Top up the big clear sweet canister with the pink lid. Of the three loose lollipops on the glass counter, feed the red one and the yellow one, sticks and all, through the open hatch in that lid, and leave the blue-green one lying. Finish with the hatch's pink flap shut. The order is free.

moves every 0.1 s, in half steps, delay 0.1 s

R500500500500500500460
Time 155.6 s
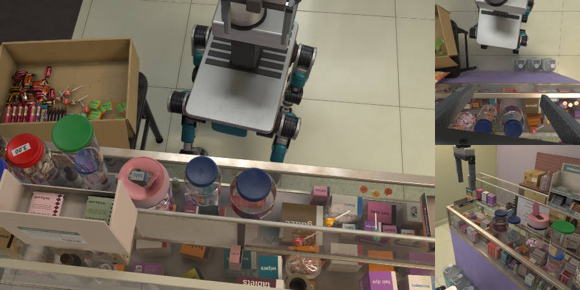C564 R517754444500600500597500475128e512725521

R508500493500496500460
R519500481498490499460
R538504464498480499460
R554506445496470500460
R566510433494460499460
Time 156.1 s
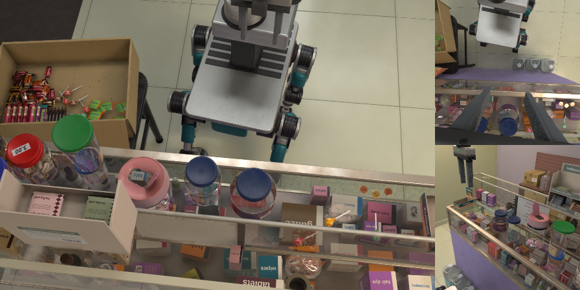C564 R522754439500600499599499483047e512726516

R571514427494454499467
R569520426492450498500
R566524429491450500500
R562528431491450500500
R559530436491450500500
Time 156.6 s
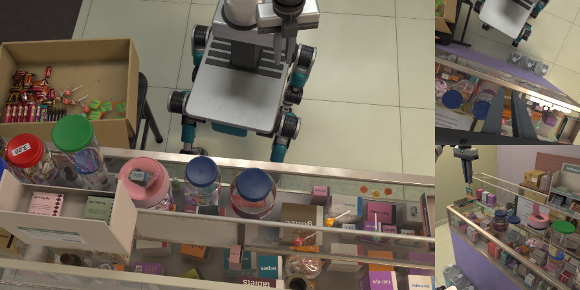C564 R536758425502600494599499517014e516732502

R556534439492450502500
R554538443492450502500
R551540443492448502500
R549544442490448501500
R546546445489450503500
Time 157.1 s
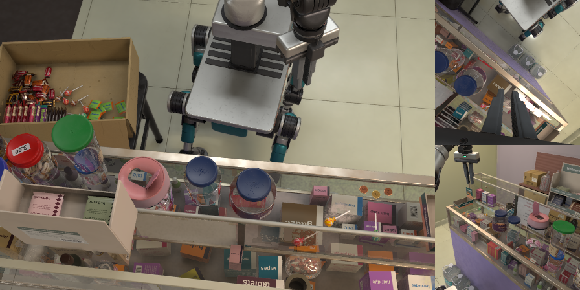C564 R546765413503599490586502550014e520738492

R547548446489450503500
R546552448491450504500
R545556447491450504500
R545558447491450504500
R545560449490450506500
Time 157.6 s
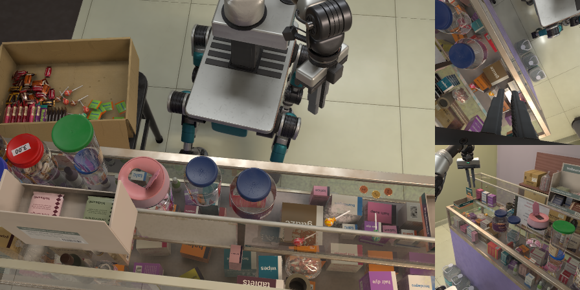C564 R555776402505599485563508577014e523743487

R546564448490450506500
R545568447490450506500
R542572448487452507500
R544576449487452507500
R544580449489450508500
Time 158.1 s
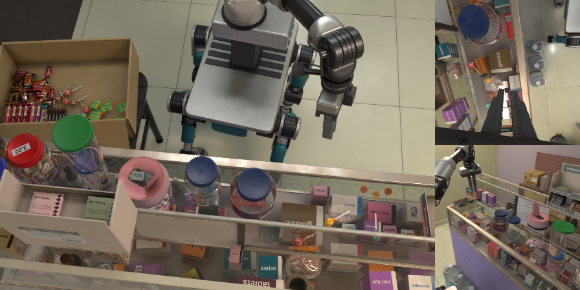C564 R564790392506598480533517593014e525748482

R544582449489450508500
R543588446489450508500
R540592447488452509500
R539598448488452509500
R537604447487452511500
